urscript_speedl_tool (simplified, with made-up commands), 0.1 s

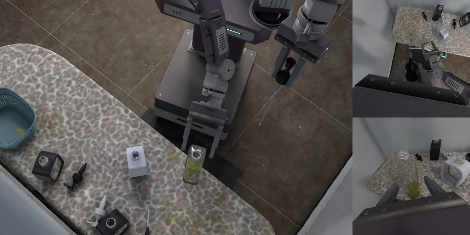R 97 1267 436, -24 51 -83, -96 0 28, 78. L 286 927 511, -14 95 -27, -76 7 65, 32. Camera 2107, 2 92 40, 100 -2 0

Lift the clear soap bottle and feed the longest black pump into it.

right: speedl(in_tool([0.005, -0.005, 0.121, 0.00, 0.00, 0.00]), a=5)
right: rq_move(74)
left: speedl(in_tool([0.000, 0.000, 0.000, 0.00, 0.00, 0.00]), a=5)
left: rq_move(196)
